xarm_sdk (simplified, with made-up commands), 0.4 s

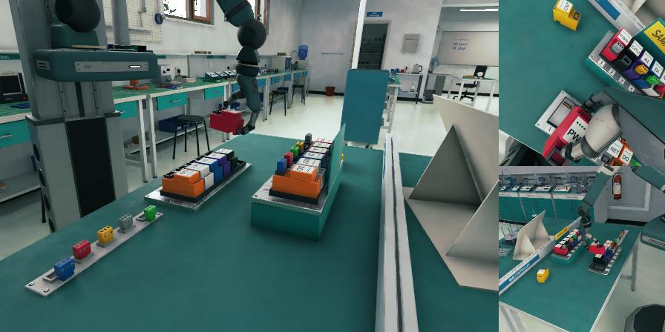R 408 270 943, -65 -21 -73, 71 18 -68, 70, tips 15 4 124, 21 88 125, 4 89 125. Base. Camera 1078 -354 1128, -65 68 -34, 71 70 3
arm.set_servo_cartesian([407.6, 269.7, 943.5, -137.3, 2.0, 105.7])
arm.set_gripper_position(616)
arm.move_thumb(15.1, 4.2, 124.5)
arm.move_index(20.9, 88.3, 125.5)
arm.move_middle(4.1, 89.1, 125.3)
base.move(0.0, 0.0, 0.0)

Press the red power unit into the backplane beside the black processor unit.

arm.set_servo_cartesian([394.3, 283.9, 867.5, -136.9, 1.8, 112.0])
arm.set_gripper_position(484)
arm.move_thumb(16.2, 31.4, 122.3)
arm.move_index(20.7, 70.6, 124.5)
arm.move_middle(4.0, 80.7, 124.2)
base.move(0.2, 0.0, 0.0)
